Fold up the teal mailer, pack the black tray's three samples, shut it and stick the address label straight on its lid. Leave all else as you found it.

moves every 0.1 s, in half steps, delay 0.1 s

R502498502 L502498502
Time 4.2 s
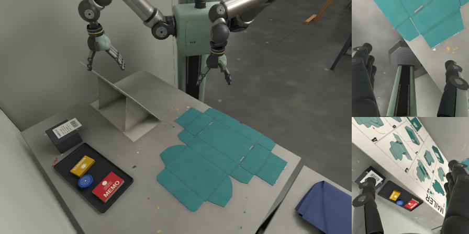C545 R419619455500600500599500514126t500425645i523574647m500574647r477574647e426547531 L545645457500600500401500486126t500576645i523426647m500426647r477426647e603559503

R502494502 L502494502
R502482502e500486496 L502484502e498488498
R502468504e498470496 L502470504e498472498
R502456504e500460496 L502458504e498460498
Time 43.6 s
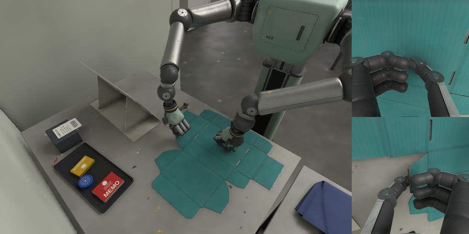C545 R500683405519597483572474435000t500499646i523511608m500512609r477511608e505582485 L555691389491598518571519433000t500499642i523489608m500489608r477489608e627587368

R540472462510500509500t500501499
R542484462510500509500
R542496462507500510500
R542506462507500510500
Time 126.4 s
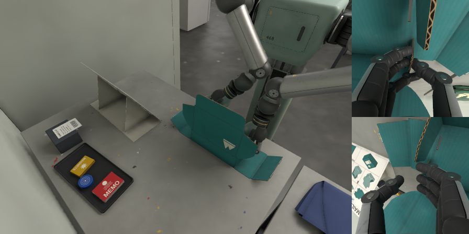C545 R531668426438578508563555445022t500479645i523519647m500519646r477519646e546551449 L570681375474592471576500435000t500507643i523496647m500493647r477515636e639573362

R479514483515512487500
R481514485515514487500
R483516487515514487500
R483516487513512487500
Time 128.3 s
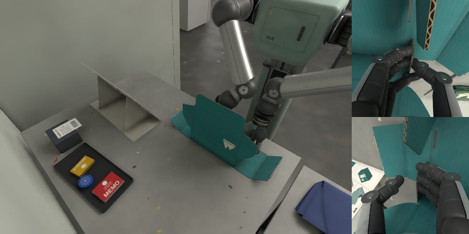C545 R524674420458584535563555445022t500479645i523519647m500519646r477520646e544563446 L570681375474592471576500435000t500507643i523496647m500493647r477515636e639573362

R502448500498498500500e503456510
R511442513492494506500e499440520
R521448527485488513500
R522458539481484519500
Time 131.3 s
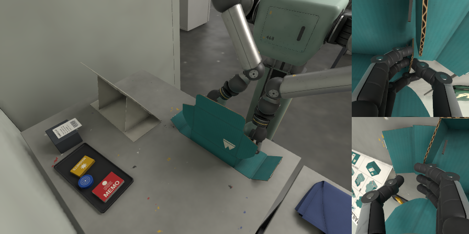C545 R528669429444581517561555443022t500479645i523516646m500519646r477519647e542551451 L570681375474592471576500435000t500507643i523496647m500493647r477515636e639573362

R483518487515512487500i500507502
R487518489513512489500i500508502
R488516491511510491500i500509503e507522488
R490516493509508490500i500509503
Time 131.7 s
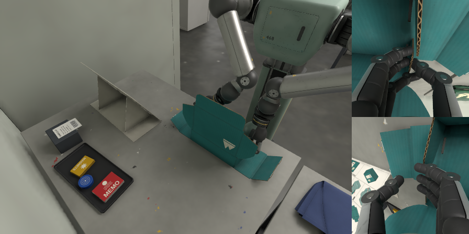C545 R524672426454584531561554443022t500479645i523516645m500519646r477519647e541557450 L570681375474592471576500435000t500507643i523496647m500493647r477515636e639573362

R492512494506506494500i500510503
R494512498i500510503r500502501
Rr500505502
Ri500509502
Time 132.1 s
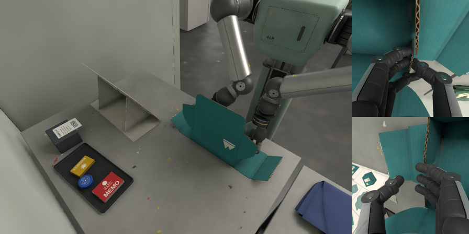C545 R523673424460584536561554443022t500479645i523518646m500519646r477514645e542560448 L570681375474592471576500435000t500507643i523496647m500493647r477515636e639573362

Rr500508503
Rr500509503
Ri500509502r500510503 L498500500500500500500
Rr500510503
Rr500512503
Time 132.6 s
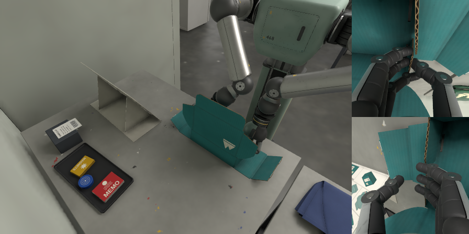C545 R523674424460584536561554443022t500479645i523519647m500519646r477514645e542559448 L570680374474592471576501435000t500507643i523495647m500493647r477514637e639573362

Rr500514504 Lt500478487r500495503
R502508506r500515504
Ri500506501r500516504 L500498502500500500500
Ri500505501r500517504
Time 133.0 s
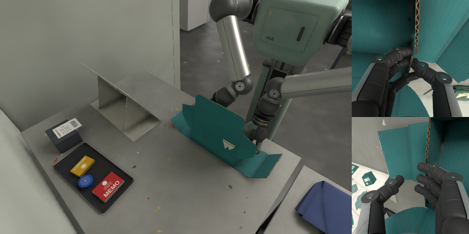C545 R522673424459584536561554442022t500479645i523521647m500519646r477514645e542559448 L569680374474592471576501435000t500507643i523495647m500492647r477514637e640573362

Ri500504501r500517504
Rr500518504 Li500514493m500518492r500497502
Ri500503501r500518504 Lt500483491i500511495m500514494r500498501
Ri500502501r500519504 Lt500494497i500504498m500505498r500499500
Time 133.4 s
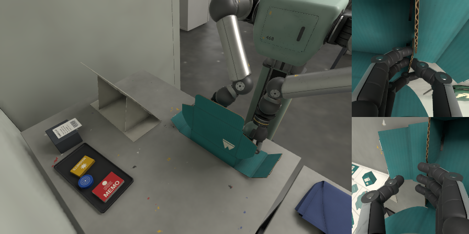C545 R523673424459584536561554442022t500479645i523522647m500519646r477516645e542559448 L569680374473592471576502436000t500507643i523496647m500492647r477513637e640573361

Lt500501500i500499500m500499500
Ri500501501r500520505
Li500499500m500499500r500498501
Ri500500501r500521505 Lt500500499
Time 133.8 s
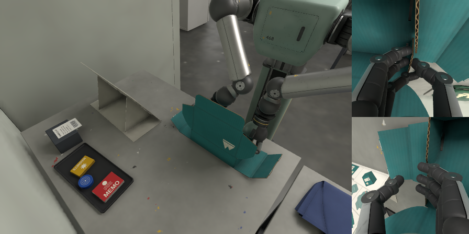C545 R523673424459584536561554442022t500479645i523521648m500519646r477516646e542559448 L569680374473592471576502435001t500509644i523494647m500491648r477513637e640573362

Ri500499500 Lt500502500i500497500m500497500r500496501
Rr500521504 Lt500508500i500492499m500493499r500484504
Lt500514501i500488500m500490499r500474507
Ri500500499 Lt500515501i500487500m500489499r500464509
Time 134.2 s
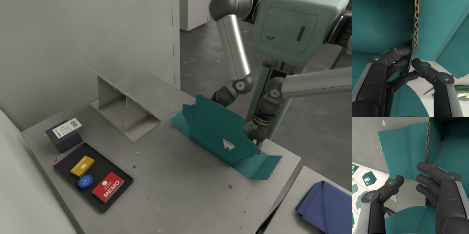C545 R523673424459584535561554442022t500479645i523520648m500519646r477517647e542559449 L570680374474592471576501435008t500513644i523490647m500487647r477509637e640573362

Rr500521504 Lt500515501i500487500m500489500r500455509
Ri500500499 Lt500512501i500489500m500490500r500456508
Rr500521503 Lt500508500r500456507
L494508508t500504500i500497499r500453505
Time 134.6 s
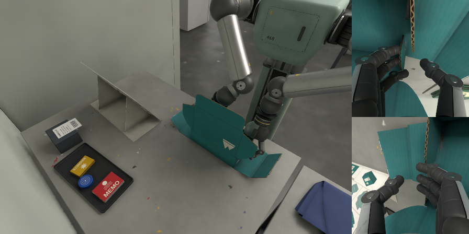C545 R523673424459584535561554442022t500479645i523519646m500519646r477518647e542559448 L570679373473592470577502436038t500528645i523471648m500473647r477490639e641573361

Lt500501500r500452505
Lt500499500i500506498r500450504
Ri500501501 L495506510500504494500i500511498m500505499r500449504
R500514504504500498500 L505496520503506490500i500514498m500507498r500448503
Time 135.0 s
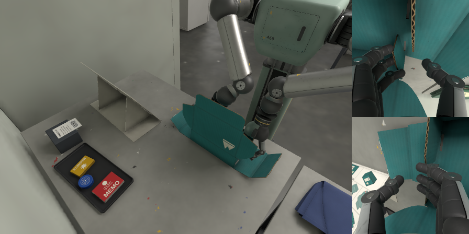C545 R523673424459584535561554442022t500479645i523519646m500519646r477519647e541559449 L570679373473591470577502437047t500530645i523462647m500466648r477484640e641573361

L512482533505506490500i500516497m500509498r500448503
R500512504i500502501 L518458531508508494500i500518497m500511498r500448502
Ri500503501 L525442513512506497500i500508499m500508499r500486501
Ri500503501r500522503 L526442493522506501500i500498501m500501501r500522502
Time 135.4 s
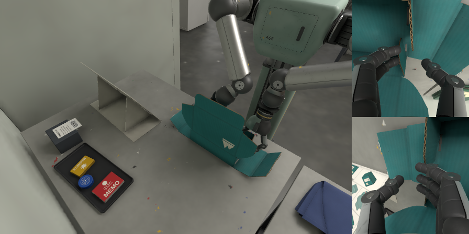C545 R522673424460585535561553442022t500479645i523518647m500519646r477518647e541559449 L573672378475594475575502434039t500530645i523477645m500473646r477436645e642569361

L523456483530506504500i500495502m500498501r500531502
Ri500503501 L521466477534508504500i500495501r500528500
L519468477536508504500r500517499e583502491
L519470477536506504500e570500496
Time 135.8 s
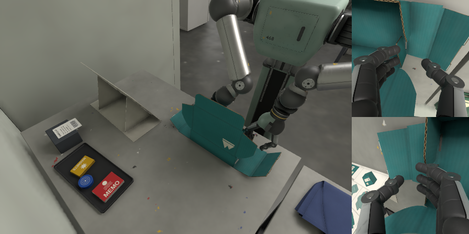C545 R523673424460584536561554442022t500479645i523518647m500519646r477518646e541559449 L579663375472596497572519433039t500530645i523473646m500473647r477466647e661567357

L517472479532506504500e558504497
Ri500504500 L511484489520504503500
L504494496508502500500
Ri500504501
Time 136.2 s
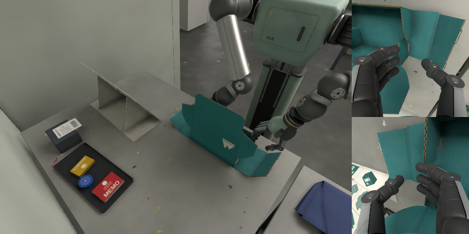C545 R523673424460584536561554442022t500479645i523518646m500519646r477518646e541559449 L582659372469594517569534436039t500530645i523472646m500472647r477472646e674567357

hold
hold
Rr500522504
Ri500504501 L498500502
L496500504
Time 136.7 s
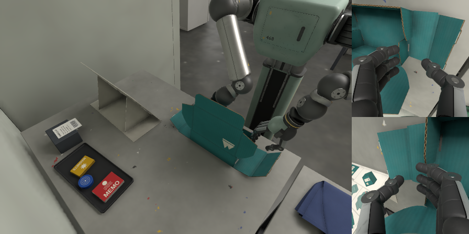C545 R523673424460584536561554442022t500479645i523519646m500519646r477519646e541559449 L582659372470594517569534436039t500530645i523472646m500472647r477472646e674567357

hold
hold
hold
R502514504502498500500 L532508472509500511500
R504514504500498502500 L563518439521500521500
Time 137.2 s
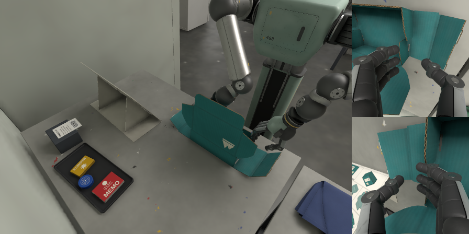C545 R523673424460584536561554442022t500479645i523519646m500519646r477519647e541559449 L582659372470594517569534436039t500530645i523472646m500472647r477472646e674567357

R504514502500500504500 L578522426525500527500
R504516502500500504500i500504502 L576524428525500527500
Ri500505502 L566534436523500525500
R500516506500500502500 L549546451521500521500e532530510
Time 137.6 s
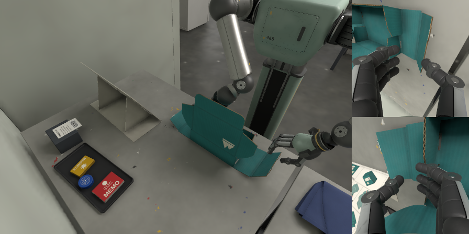C545 R523673424458584534560554441022t500479645i523518646m500519646r477519647e541558449 L597663358454583532561556443039t500530645i523472646m500472647r477472646e697577359

R500516506500500502500 L528562471515500515500
R500516506500498504500i500507502 L506574492509500511500
R500516506500498504500i500508502 L496580504506500506500
R500516504500500502500r500519502 L494572506504500504500
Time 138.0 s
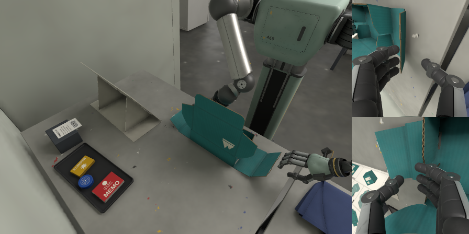C545 R523673424456584531559554440022t500479645i523517646m500519646r477520647e541558449 L604676351444572541553569451039t500530645i523472646m500472647r477472646e700584360

Ri500509502 L496544506
R500516506r500518502 L498512504500498502500
Ri500510502
Rr500517502
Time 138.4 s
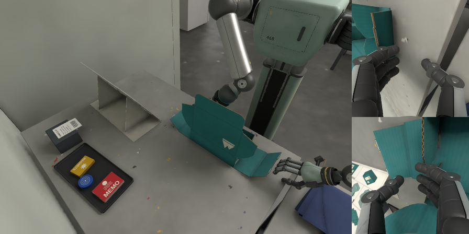C545 R523673424455584530559553439022t500479645i523517646m500519646r477521647e540558450 L603686352442570543551572452039t500530645i523472646m500472647r477472646e697589359

Ri500510503r500516503
Rr500515503
Ri500510503
Ri500510503r500514503 L498498502
Rr500513502
hold
Rr500512502 L498498502
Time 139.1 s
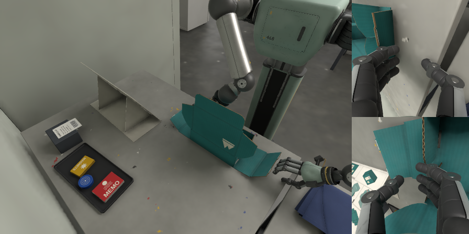C545 R523673424455584530559553439022t500479645i523518647m500519646r477522647e540557450 L603686352442570542551572452039t500530645i523472646m500472647r477472646e697589359

Ri500510502
Rr500511502
Ri500511502
Ri500511503r500510503
L494498506
Rr500510503 L477492521504500502500
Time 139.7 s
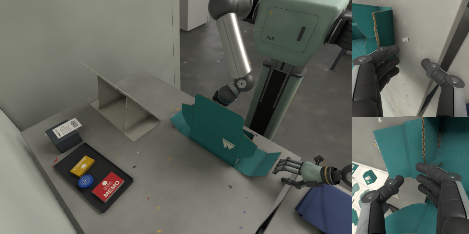C545 R523673424455584530559553439022t500479645i523519646m500519646r477521647e540558450 L603686352442570542551572452039t500530645i523472646m500472647r477472646e697589359

L462484534506500504500
Rr500510502 L458474540
L460468540e488486495
Rr500510502 L462464538e488484495
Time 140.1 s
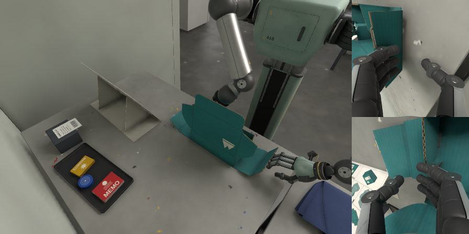C545 R523673424455584530559553439022t500479645i523519647m500519646r477520647e540558450 L596683358441567544549574454039t500530645i523472646m500472647r477472646e696590359

Ri500510502 L462466538
R504516506 L460468540
Rr500509501 L458472540i500498501
L456478542
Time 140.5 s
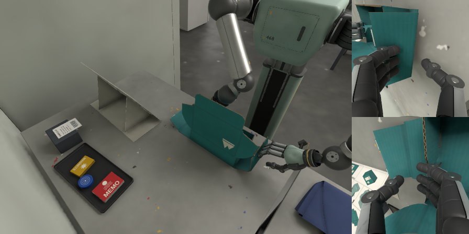C545 R523673424455584530558553439022t500479645i523520647m500519646r477519647e541558449 L588676365441567544550574454039t500530645i523473646m500472647r477472646e693587358

L453486546
L455496546498498502500i500498501
Ri500509502 L457506546494496500500i500498501
L464518544484492495500e464502494
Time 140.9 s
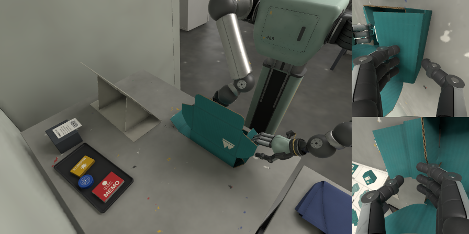C545 R523674424455584530559553439022t500479645i523520647m500519646r477518646e541558449 L578673374440567543549574454039t500530645i523472647m500472647r477472646e688588357

L472522539480490493500
Ri500508502 L483514525486494495500
Rr500511503
L500502502498500500500i500501499
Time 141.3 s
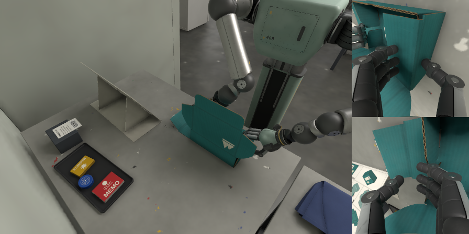C545 R523674424455584530558553438022t500479645i523520647m500519646r477518646e541558449 L572676381441573533554567449039t500530645i523470647m500472647r477472646e682588356

L500502502i500502499
Ri500507501
Rr500512503 L500502504496498498500i500501499m500502500r500502500
L500504506486496493500i500501500m500505500r500505500
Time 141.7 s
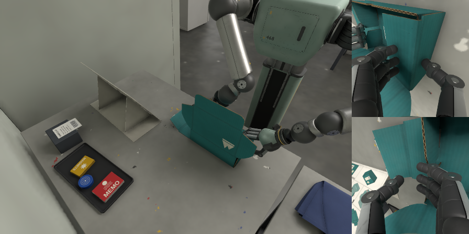C545 R523674424455584530558553438022t500479645i523520647m500519646r477518646e541558449 L572677381441574532555566449040t500530645i523469647m500472647r477472646e682589356

L499506510477494487500
L499508512473494484500i500500501m500501500r500505500
Ri500506502 L499510512471494486500t500499500i500501500m500501500r500499500
L501514510469492486500t500494499i500503499m500503499r500501500
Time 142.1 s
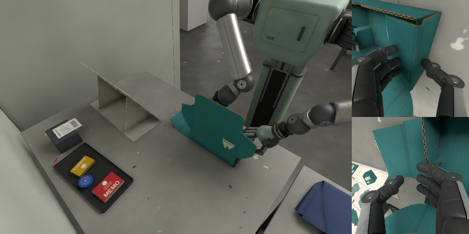C545 R523674424455584530558553438022t500479645i523520646m500519646r477518647e541558449 L572678382446582519561554443037t500530645i523469647m500475647r477476646e678586356

Rr500513503 L502516508469492488500i500504499m500504499e442486501
L502518506468494490500t500494498
Ri500506502 L502522506470498492500t500496499i500503500m500503500r500502500
L504526504472510496500i500503500m500503500
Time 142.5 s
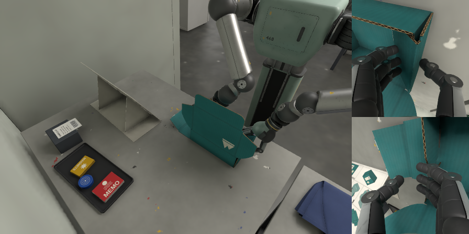C545 R523674424455584530558553438022t500479645i523519647m500519646r477518647e541558449 L573681383452588497568535436031t500525644i523471646m500476646r477477646e667584355

L504526502476516499500t500498500i500503500m500504500r500502500
L502514500486512499500t500497500i500504500r500502500
L500504500496504500500t500496499i500504499m500505499r500503499
Lt500495499i500505499m500506499r500503499
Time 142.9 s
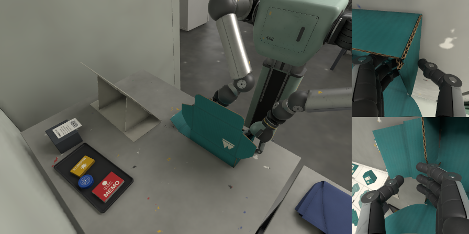C545 R523674424455584530558553438022t500479645i523519647m500519646r477518647e541558449 L573685383453587486563523426028t500522643i523472646m500477647r477479646e662586356

Lt500495499i500506499m500506499r500504499
Rr500514502 L502502500t500495499i500507499m500507499
Lt500495499i500507499r500503500
Lt500494498i500508499m500508498r500504499
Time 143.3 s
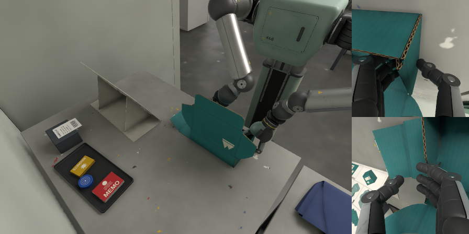C545 R523674424455584530558553438022t500479645i523519647m500519646r477518647e541558449 L573685383453587486563523426023t500519643i523473646m500478647r477482646e662586356

Ri500506501r500514503 Lt500493498i500508499m500509498r500504499
Lt500492498i500509499r500505499
Lt500491497i500509498m500509498
Lt500490497i500509498m500510498r500505499
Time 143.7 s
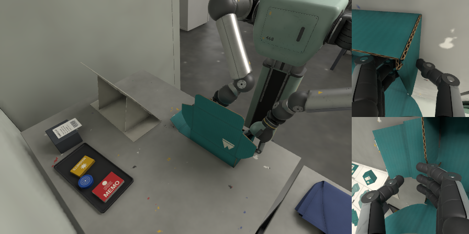C545 R523674424455584530558553438022t500479645i523519647m500519646r477518646e541558449 L573685383453587486563523426021t500518643i523475647m500479647r477483646e662586356

Lt500489496i500510497m500511497r500506498
Ri500505502 Lt500488496r500507498
Rr500515503 L502504500496498496500t500487495i500511497m500512496
L502508500493494490500r500507498
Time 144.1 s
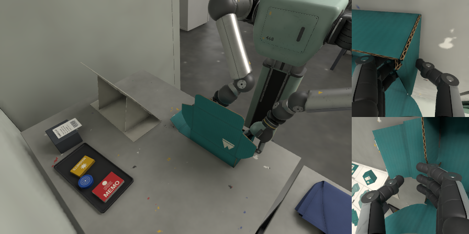C545 R523674424455584530558553438022t500479645i523519647m500519646r477518646e541558449 L573685383453587486563522426019t500517643i523476646m500480647r477484646e662586356

L502512500491492487500t500487495i500511497m500513496r500508497
L502512500489492487500
Ri500505501 L502514500489492485500t500486494i500510498m500512496r500509497
Rr500515504 L502516500489490485500
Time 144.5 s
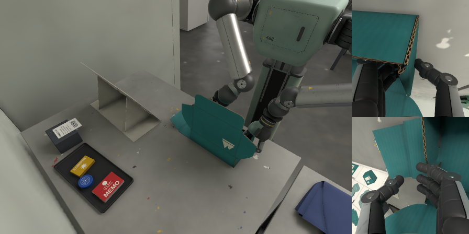C545 R523674424455584530558553438022t500479645i523519647m500519646r477519646e541558449 L574686383460589478568513428013t500514642i523480645m500483646r477485645e653585357

L502516500493492490500t500486494m500512497r500510498
hold
Lt500485493i500506498r500510497
Lt500484493i500506499m500511497r500511497
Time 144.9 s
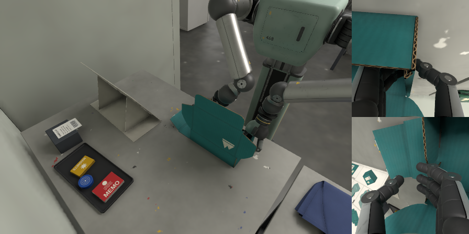C545 R523673424455584530558553438022t500479645i523519647m500519646r477519647e541558449 L574687383466590471571504430009t500512642i523484645m500486645r477487645e645584359

hold
L502512500t500483492i500507498m500512496r500512496
hold
R504502508506500498500t500498500i500507501m500503500r500518502
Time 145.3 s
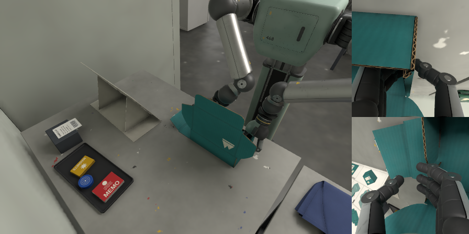C545 R523673424455584530558553438022t500479645i523519647m500519646r477519647e541558449 L574687383466590471571504430007t500511641i523484645m500486645r477488645e644584360

R502470508510500495500t500494500i500512500m500507500r500522501
R504444502509500488500t500491500i500514499m500509500r500523499
R511440487497500482500i500506499r500506498
R518454473485500475500i500500499r500493498
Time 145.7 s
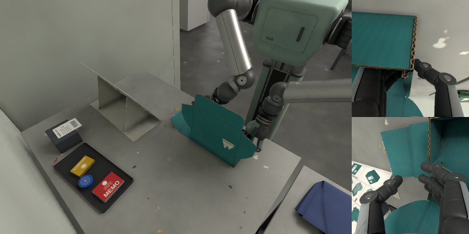C545 R523667424459585533561552440031t500475645i523529647m500524646r477537649e540554451 L574687383467590471571504430006t500511641i523485644m500487645r477488645e645584359

R522474467479500475500t500498500i500496500r500488499 Lt500483492i500506498m500512496r500513495
R522486465475500477500
R524490463473500476500e443504547
R524490461471500474500r500497500
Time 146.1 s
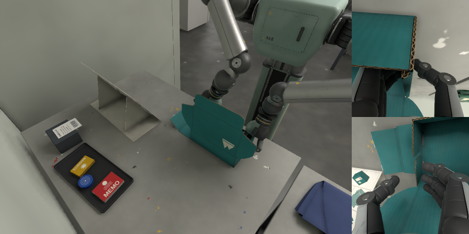C545 R528661417475595520568532434040t500471645i523529646m500528646r477531647e532548460 L574687382467590471571504430005t500510641i523486644m500487645r477488645e645584360

R526492459471500474500
R530494458471498474500
R535498454473498476500
R541502448473500474500
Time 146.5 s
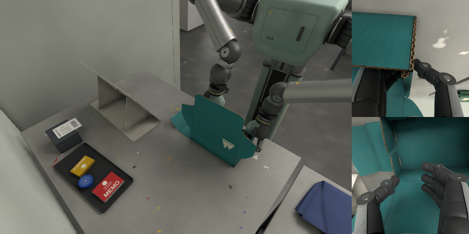C545 R535659407494600499572504431040t500470645i523528647m500528646r477528647e521550470 L574687382467590471571503430005t500510641i523486644m500487645r477488645e645584360

R547506441473500473500
R550508437473500473500e480538507
R552508437473500474500
R554508437473500474500
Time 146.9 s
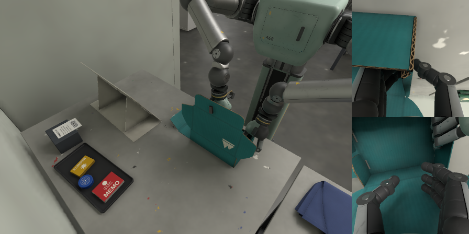C545 R545659394514597480570476433040t500470645i523528647m500528646r477528647e515557473 L574687382467590471571503430005t500510641i523486644m500488645r477489645e644584359

R554508437473500473500
R551508439473500473500
R549508445473500474500e490554499 Li500505499r500514494
R547508452473500474500
